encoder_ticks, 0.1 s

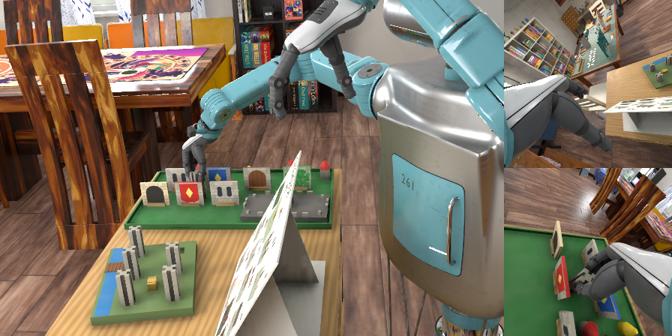R joints 77 100 -84 102 60 -65 93, 376 -626 69, 9 16 -98, 22 -96 -14, 21, tips 15 28 124, 21 63 125, 4 65 125. L joints 132 24 -64 94 88 -115 69, 433 99 474, 0 0 -100, -100 0 0, 96, tips 15 12 123, 21 -106 124, 4 -106 125. Torso joints 280. Base. Camera 859 812 734, -38 -84 -40, -89 44 -8
2925,3185,1088,3210,2730,1306,3105,21,15,28,124,21,63,125,4,65,125,3546,2320,1324,3119,3051,739,2833,96,15,12,123,21,-106,124,4,-106,125,280,0,0,2048

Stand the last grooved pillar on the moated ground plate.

2938,3197,1121,3223,2748,1267,3082,6,15,39,121,21,56,123,4,60,124,3546,2320,1324,3119,3051,739,2833,96,15,12,123,21,-106,124,4,-106,125,280,0,0,2048
